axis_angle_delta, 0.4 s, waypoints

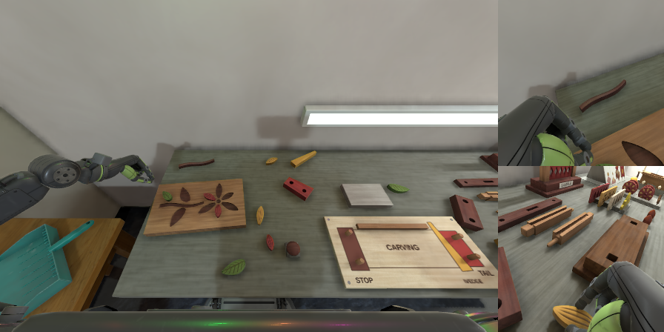R 245 -830 768, 41 6 -91, 23 -97 3, 10, tips 15 29 124, 15 64 125, 6 44 66, -10 40 58, -21 40 53. L 443 342 870, 1 -41 -91, -100 -2 -1, 0, tips 15 -40 124, 18 -51 125, 6 -44 68, -10 -42 60, -22 -40 54. Base. Head 0 49. Camera 98 -1 1329, 66 0 -75, 0 -100 0

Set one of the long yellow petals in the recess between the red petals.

right position: 1.0 3.0 5.0; rotation: -0.47 0.69 0.55 0.1; gripper: 0.0; thumb: 0.1 1.6 -0.5; index: 0.3 -1.6 -0.5; middle: 0.0 0.0 -0.3; ring: 0.0 0.1 -0.1; little: 0.0 0.1 -0.2
left position: -0.1 0.0 0.0; rotation: -0.15 -0.25 -0.96 0.6; gripper: 0.1; thumb: 0.0 -0.4 -0.1; index: 0.0 0.2 -0.1; middle: 0.0 0.0 -0.1; ring: 0.0 0.0 0.0; little: 0.0 0.0 0.0
base: 0.1 0.1 0.0
head: 0.0 -0.1
